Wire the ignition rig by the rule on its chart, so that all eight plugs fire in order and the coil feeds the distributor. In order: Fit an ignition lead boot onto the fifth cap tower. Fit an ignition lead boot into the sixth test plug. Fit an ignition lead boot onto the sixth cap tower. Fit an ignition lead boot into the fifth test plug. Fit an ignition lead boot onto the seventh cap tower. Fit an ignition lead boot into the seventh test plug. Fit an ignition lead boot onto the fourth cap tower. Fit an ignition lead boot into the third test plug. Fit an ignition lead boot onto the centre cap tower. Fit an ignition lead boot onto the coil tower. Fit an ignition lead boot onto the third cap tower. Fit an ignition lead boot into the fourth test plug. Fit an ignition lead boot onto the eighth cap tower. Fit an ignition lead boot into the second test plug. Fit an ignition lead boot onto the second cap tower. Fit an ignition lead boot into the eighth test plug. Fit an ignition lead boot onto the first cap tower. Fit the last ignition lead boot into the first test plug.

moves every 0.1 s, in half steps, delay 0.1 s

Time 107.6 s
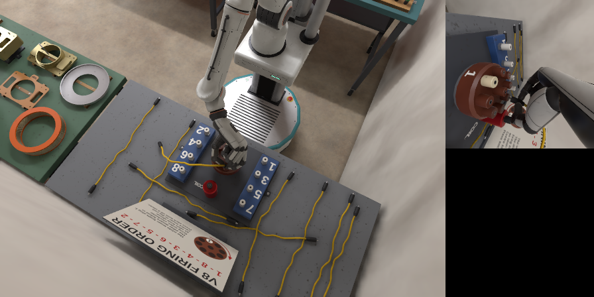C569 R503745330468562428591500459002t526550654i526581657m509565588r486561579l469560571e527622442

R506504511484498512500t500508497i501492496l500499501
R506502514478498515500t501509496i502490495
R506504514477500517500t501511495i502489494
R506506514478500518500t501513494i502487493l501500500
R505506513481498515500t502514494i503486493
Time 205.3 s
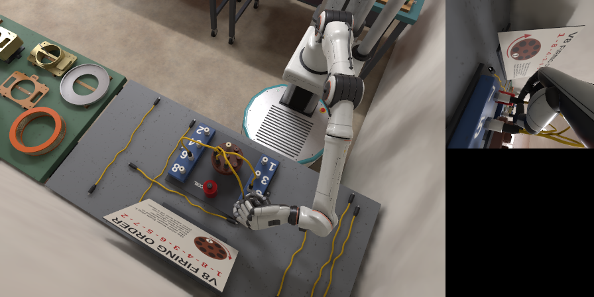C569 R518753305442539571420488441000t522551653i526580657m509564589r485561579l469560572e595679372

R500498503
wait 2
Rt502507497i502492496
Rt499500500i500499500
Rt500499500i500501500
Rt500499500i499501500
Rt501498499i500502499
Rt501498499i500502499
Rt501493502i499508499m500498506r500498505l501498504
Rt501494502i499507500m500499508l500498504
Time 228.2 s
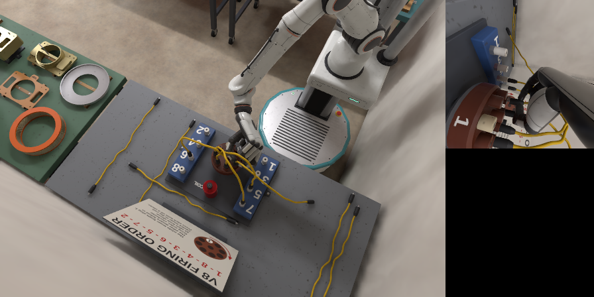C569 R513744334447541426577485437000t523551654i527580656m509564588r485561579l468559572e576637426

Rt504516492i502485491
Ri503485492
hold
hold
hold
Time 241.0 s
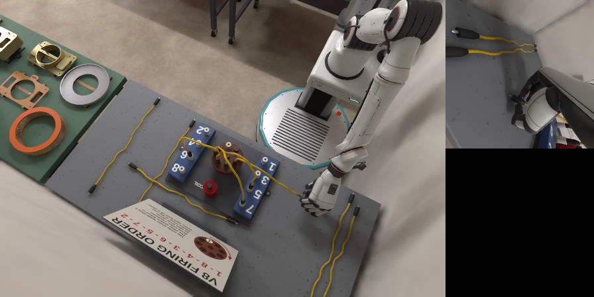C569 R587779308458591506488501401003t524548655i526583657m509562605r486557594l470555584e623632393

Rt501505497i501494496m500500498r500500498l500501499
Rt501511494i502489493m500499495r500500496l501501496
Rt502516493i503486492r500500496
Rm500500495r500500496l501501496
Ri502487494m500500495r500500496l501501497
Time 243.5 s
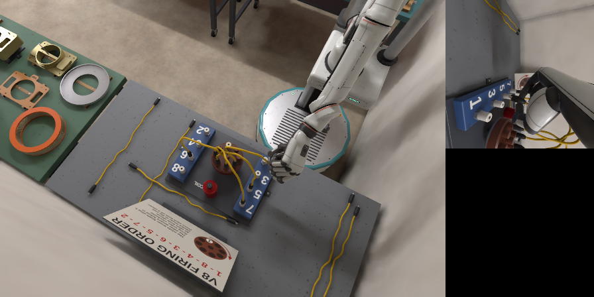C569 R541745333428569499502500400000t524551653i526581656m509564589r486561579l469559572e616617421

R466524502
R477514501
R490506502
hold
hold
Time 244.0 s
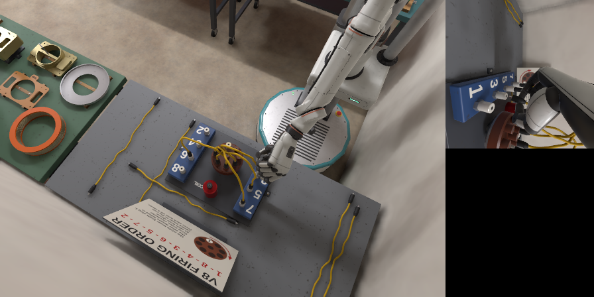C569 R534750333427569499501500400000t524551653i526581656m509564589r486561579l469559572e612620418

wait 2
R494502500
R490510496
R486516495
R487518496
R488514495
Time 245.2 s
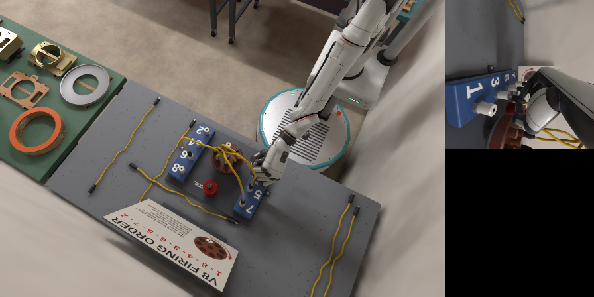C569 R529755330426567499501500400000t524551653i526580656m509564589r486561579l469559572e607624412

R516500506496502529500
R514502505496502531500
R514502505496500531500
R514502505497500530500
R513502506497502530500
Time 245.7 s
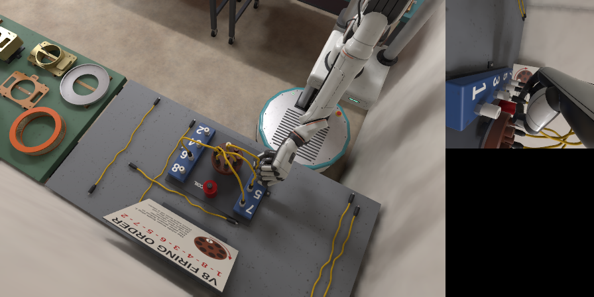C569 R531753331411545496501495400000t524552653i526581656m509564589r486561579l469559572e608628404

R515504508496502529500
R510504507497500519500
hold
R502502504
R502502504501502501500
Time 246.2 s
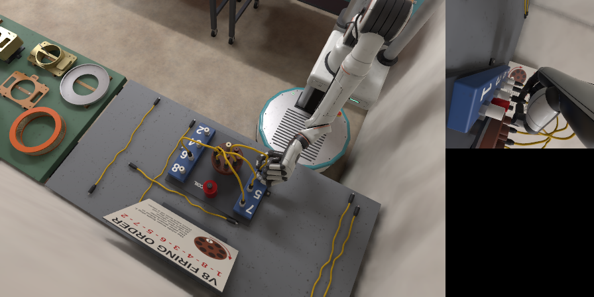C569 R533752331405531495502492400000t524552653i526581656m509564589r486561579l469559572e607633398

hold
hold
R502508504499500499500
R500514506496500499500
R499518507494500500500
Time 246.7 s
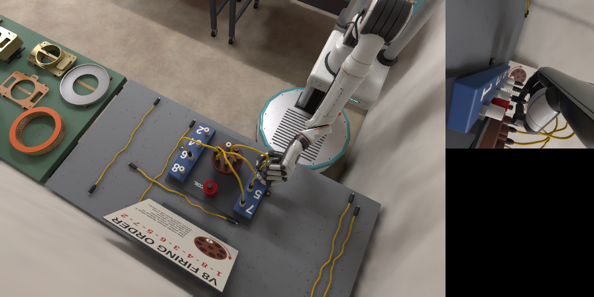C569 R533752331405530496502491400000t523552653i526581656m509564589r486561579l469559572e607634397

R499522507494500500500
R500524508
R499520507
R503516506
R505514507
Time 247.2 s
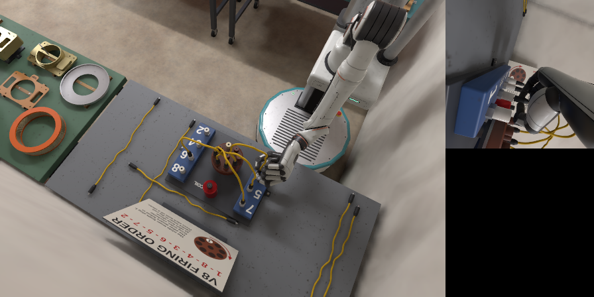C569 R532755331405530495502488401000t522554652i526580656m509564589r486561579l469559572e605636395

hold
hold
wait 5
R503506506
R502500504
R500498503500500500500
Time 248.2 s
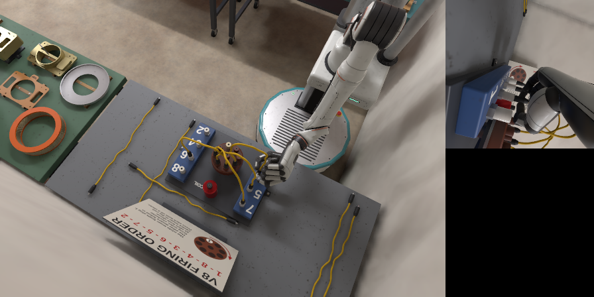C569 R532755331405530495502488401000t522554652i526580656m509564589r486561579l469559572e605636395

R501496501
R501496501
hold
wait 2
R500502503
R500506503
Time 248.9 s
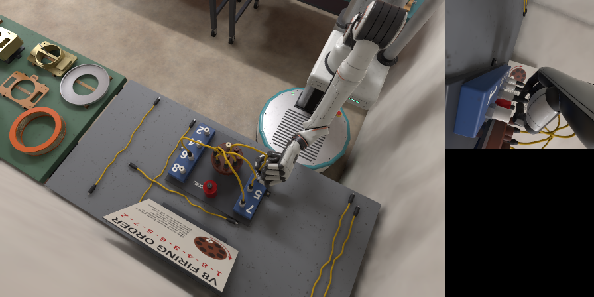C569 R532755331405530495502488401000t523553652i526580656m509564589r486561579l469559572e605636395

R500510503
R500514503
hold
hold
hold
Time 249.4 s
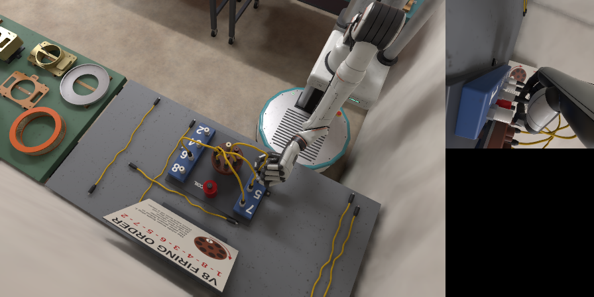C569 R531755331405530494502487401000t522554652i526580656m509564589r486561579l469559572e604637395

R502508504t504510496i502487493m500499501r500500501l500500501
R500504503t504502499i501496497m500498507r500498506l501497503
R500502503t503493502i499506500m500501510r500497512l501499506
R500500503t503490503i499510501m500499513r500499508l501498507
Rt502490503i499510501r500499504l501499506
R504496501t500495501i499505501m500498506r500500503l500499504
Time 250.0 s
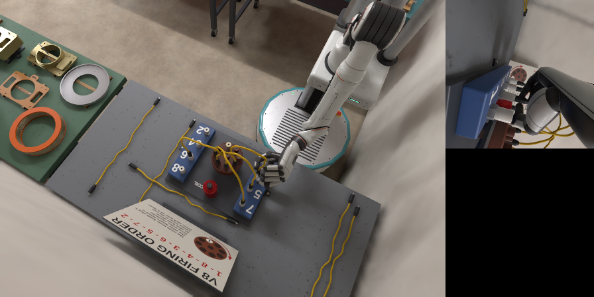C569 R531756331405530495502488401008t525546654i525588656m509562601r486558589l469557579e605637395

R514496502i500501500m500500503l500499505
R530492503i500499500r500500503l501500506
R555486502t500501500r500499502l501500503
R582478496498496496500t500499500i500501500l501500500
R597468477492486476500t500499500
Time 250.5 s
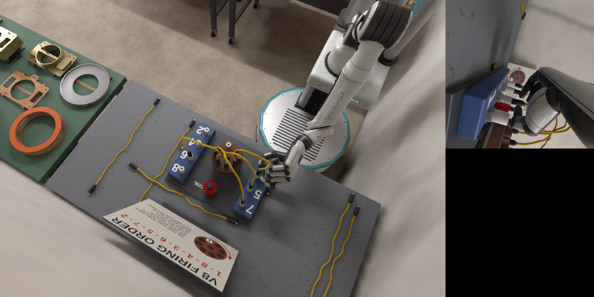C569 R538754331405530495502488401012t525543655i525590657m509562605r486558593l470556586e609635395

R599466460485474460500l500500499
R587472452485466454500
R573480450487462455500
R562486453491460459500
R556490456494458462500
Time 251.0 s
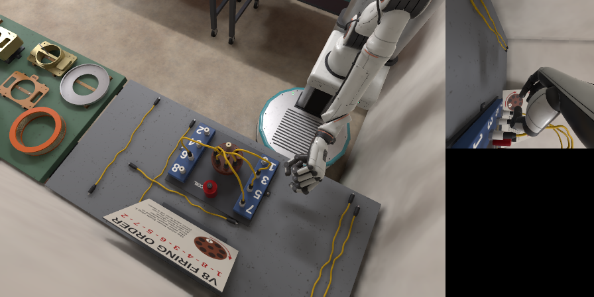C569 R564748319423556469519474405014t525542655i525592657m509562606r486557594l470556585e618622409

R552494464497460465500
R552498469501460466500
R555498472504460469500
R557498473508460467500
R561496475511462467500
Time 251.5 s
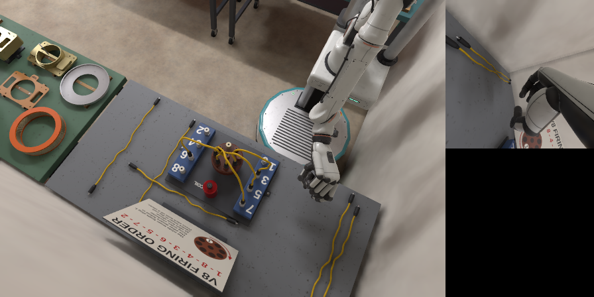C569 R582748307459574447543464417014t525542655i525592657m509562606r486557594l470556585e614621414

R564496474515462465500
R568496473520464467500
R567494471523466469500
R567494471526468472500
R565498473531470474500
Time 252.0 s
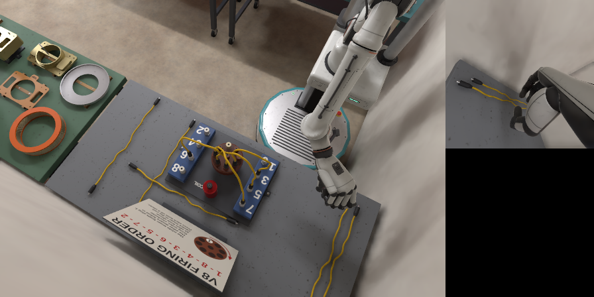C569 R605748299504590456559462429014t525542655i525592657m509562606r486557594l470556585e611625407

R567502471536470479500
R565508470537470483500
R564518472541472488500
R562528473544474494500
R561548480548476501500
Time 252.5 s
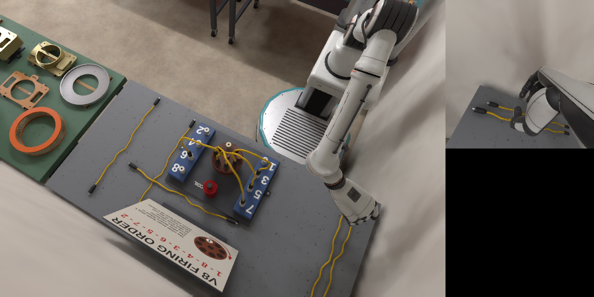C569 R624752293526597496574478436014t525542655i525592657m509562606r486557594l470556585e611640389

R557568487547480508500
R541582497533488508500
R520582508513496504500
R508562512
R503538508497502500500
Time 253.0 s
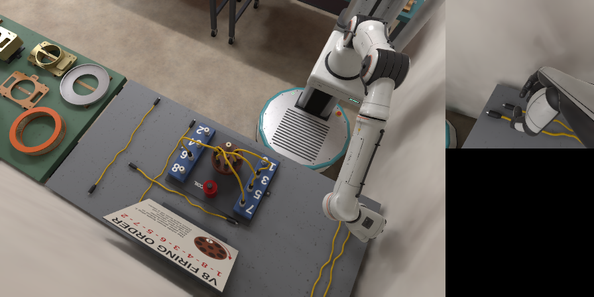C569 R635772294519594529583501444014t525542655i525592657m509562606r486557594l470556585e614658374

R500514503
R500504503
hold
hold
R497486503t499498500i499502500
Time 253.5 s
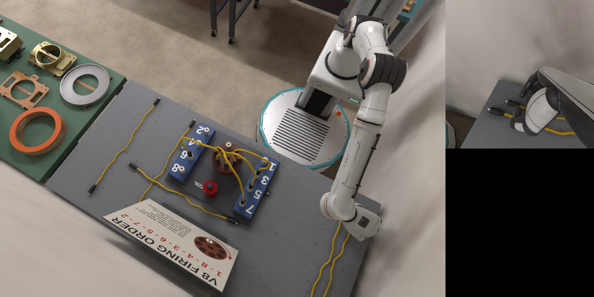C569 R635776294519594528582500443014t525542655i525592657m509562606r486557594l470556585e614659374

R497474506t499492500i499507499
R494452513497498503500t498487505i498512505
R488434522497496503500t495486514i497515516
R482414538499498504500t498486519i498515520
R478408551500502506500t502492515
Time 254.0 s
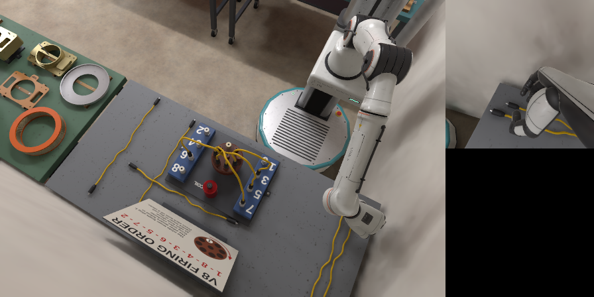C569 R634766296518595527583500444033t522529661i522605664m509562606r486557594l470556585e615651378

R474422558499506501500t502496507i500503505
R474456558496508496500
R481506545490490502500
R490546529486472509500t500498500
R498568514493478507500t499498500
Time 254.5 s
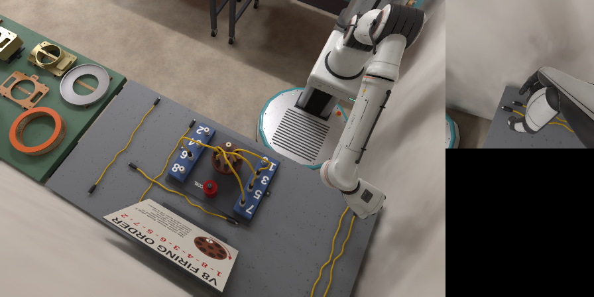C569 R627754310514597520584499446046t522521676i521614678m509562606r486557594l470556585e615636391

R499568507499490504500t499499501
R499552504
R502530504500500500500
R500512503
hold
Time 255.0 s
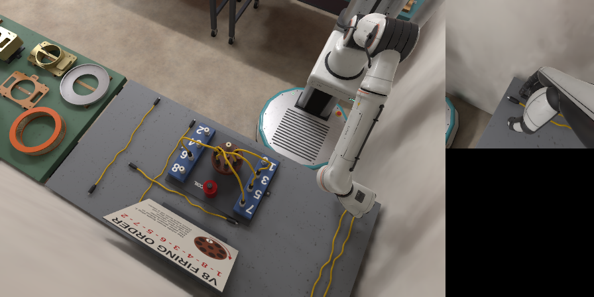C569 R627768311510598519588500452047t521519677i521614678m509562606r486557594l470556585e613641386

hold
hold
R500506503
R500516503
R500524503
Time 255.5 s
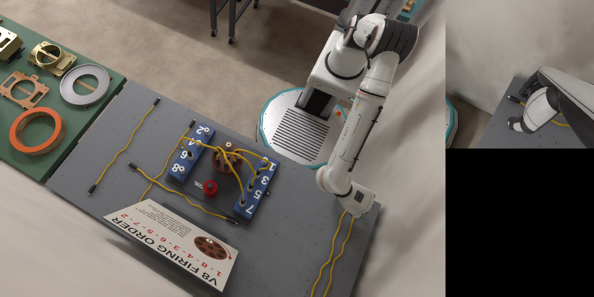C569 R627769311510598519588500452047t521519677i521614678m509562606r486557594l470556585e613641386

R499524501
R499522501
R497516503
R490508505499494499500
R482502505499488499500
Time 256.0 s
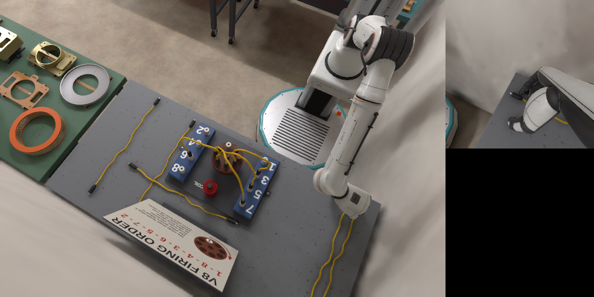C569 R626776311510598519589500454047t521519677i521614678m509562606r486557594l470556585e612646383

R472498507499482501500
R465498509501478501500
R469498507500480500500
R479498505500484500500t500501499i500496495
R494492503504490498500t501506492i501491485
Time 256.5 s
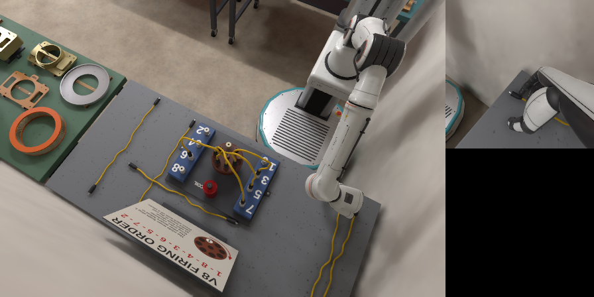C569 R619775312507598520595499470046t521520677i521612677m509562606r486557594l470556585e609650381

R504486501508498500500t501511483i502488480
R510484498510500498500t501508483i502490485
R511484499508500497500t500502492i502490494
R510484498508500497500t501504493i501491499
R508484500508500497500t502510495i501495500
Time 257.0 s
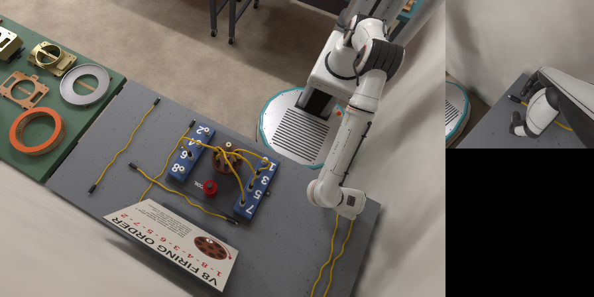C569 R621772312508596528596500472026t523531659i524594657m509562606r486557594l470556585e610652379

R508490500508500497500t501510496i500497500
R508496500508500497500t500504500i500499500
R510498498508500497500t500499499i501495498m500500499r500500499l500500498
R508500500508500497500t500499500i500500499m499500500r500501500l500500499
R508500500508500497500t500500499i500499499
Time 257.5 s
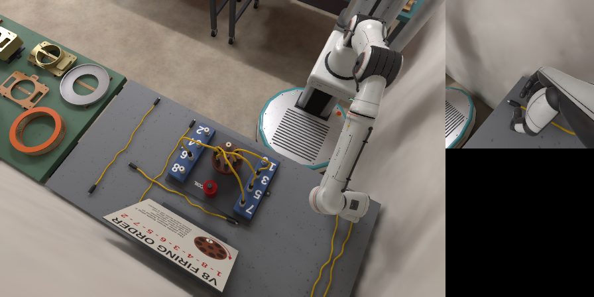C569 R623770311511593534596500472016t524538655i525589656m509562605r486557593l470556584e610656377

R511500499508502497500t500505499i500497499m500500498r500500498l501500499
R511498499510502498500t501503500i500501501m501500500r500500501l501500501
R508498500507500498500t501503500i500499500r499500500l501500500
R506500500504500498500t500500501i499502501m500500502r500500501l500500501
hold
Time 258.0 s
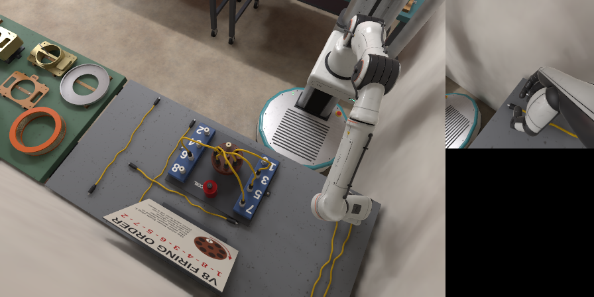C569 R626770311512590541596500471012t525542654i525590656m509562605r486557593l470556584e611660374

R500498503501500499500
Ri500501500
hold
hold
R500486503497498500500t499495500i499505500
R500470503493496502500t499490501i499510501
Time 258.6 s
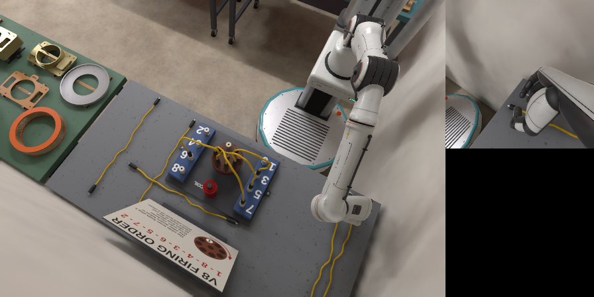C569 R626770311513590542596500471014t524542655i525591656m509562606r486557594l470556584e611661374

R503444503480494507500t495486510i497515511
R506426505469496510500t497486517i498516521
R505420507478520512500t500489518i499509517
R499430507492546509500t503494510i500502507
R496472504493538505500t501498504i500502502
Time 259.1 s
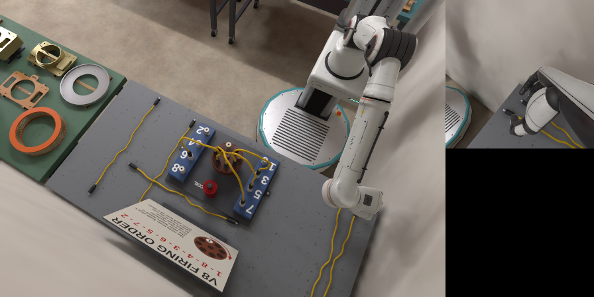C569 R627754311508596526593502463044t521522674i522612677m509562606r486557594l470556584e615638388

R497518506489514501500t501499501
R500558506490500499500
R499574504t499498501
R500562503
R499536501
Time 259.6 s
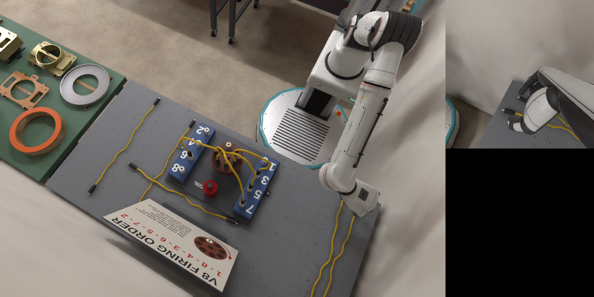C569 R627765311510598520588500453047t522519677i522614678m509562606r486557594l470556584e614640387

R500512503
R500502503
hold
hold
R499504499506494497500
